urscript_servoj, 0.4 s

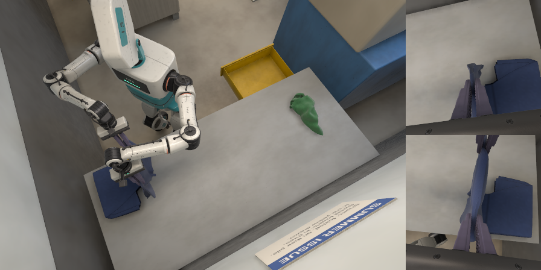R joints 106 4 -81 90 95 -81 35, 424 137 1095, 20 32 -93, 81 -58 -3, 11. L joints 112 40 -95 85 91 -105 96, 535 288 1094, 12 23 -97, 81 -59 -3, 9. Torso joints 368. Base. Camera 508 635 2154, -28 -18 -94, -49 87 -2
servoj([1.8429, 0.0626, -1.4121, 1.5702, 1.6494, -1.4056, 0.6118]) # right
rq_move(234) # right
servoj([1.9491, 0.7003, -1.6548, 1.4796, 1.5867, -1.8239, 1.6765]) # left
rq_move(237) # left
set_torso([0.368])
set_base([0.000, 0.000, 0.0000])

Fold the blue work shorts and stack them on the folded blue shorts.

servoj([1.7897, 0.1301, -1.4445, 1.5615, 1.6435, -1.3576, 0.5369]) # right
rq_move(244) # right
servoj([1.8946, 0.5891, -1.6767, 1.3488, 1.5592, -1.7943, 1.6526]) # left
rq_move(243) # left
set_torso([0.369])
